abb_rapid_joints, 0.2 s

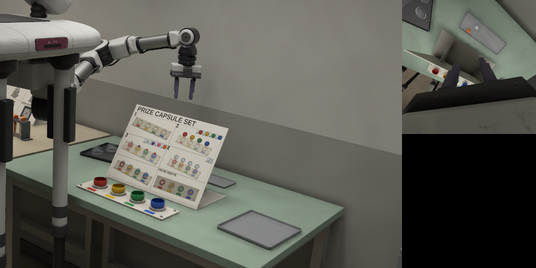R joints -12 114 74 89 66 105 59, 638 -301 1180, -1 0 -100, 61 -79 0, 46. Torso joints 664. Base. Camera -1255 -1270 1610, 88 41 -26, 44 -89 10
MoveAbsJ [-12.2,113.6,74.1,89.1,65.6,105.1,58.6], vmax, fine, tool0;
g_MoveTo 46.0;
Set_torso [664.4];
Set_base [0.0,0.0,0.0];

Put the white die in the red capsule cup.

MoveAbsJ [-11.8,111.2,77.1,88.6,68.3,102.7,58.2], vmax, fine, tool0;
Set_base [0.3,0.1,0.0];
